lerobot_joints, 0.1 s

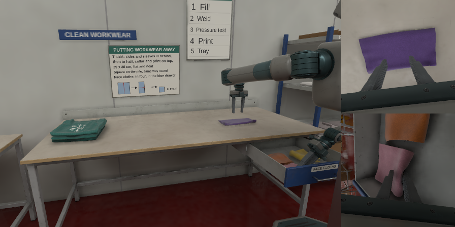R joints 25 34 -102 124 8 -42 103, 181 58 678, 0 70 -71, 1 -71 -70, 26. L joints 79 23 -87 68 81 -85 45, 732 162 892, 0 1 -100, 0 -100 -1, 62. Torso joints 744. Base. Camera -725 997 1285, 95 -19 -24, -20 -98 -2
{"right_j1.pos": 24.8, "right_j2.pos": 34.2, "right_j3.pos": -101.9, "right_j4.pos": 123.6, "right_j5.pos": 8.3, "right_j6.pos": -42.1, "right_j7.pos": 103.0, "right_grip.pos": 20, "left_j1.pos": 79.5, "left_j2.pos": 23.0, "left_j3.pos": -87.1, "left_j4.pos": 68.3, "left_j5.pos": 81.1, "left_j6.pos": -85.4, "left_j7.pos": 45.4, "left_grip.pos": 48, "t1.pos": 744.1, "forward.pos": 0.0, "left.pos": 0.0, "turn_left.pos": 0.0}

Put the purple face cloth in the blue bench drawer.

{"right_j1.pos": 24.9, "right_j2.pos": 34.5, "right_j3.pos": -101.9, "right_j4.pos": 124.1, "right_j5.pos": 8.3, "right_j6.pos": -42.2, "right_j7.pos": 102.9, "right_grip.pos": 20, "left_j1.pos": 79.4, "left_j2.pos": 23.0, "left_j3.pos": -87.1, "left_j4.pos": 68.3, "left_j5.pos": 81.1, "left_j6.pos": -85.4, "left_j7.pos": 45.4, "left_grip.pos": 48, "t1.pos": 744.1, "forward.pos": 0.0, "left.pos": 0.0, "turn_left.pos": 0.0}
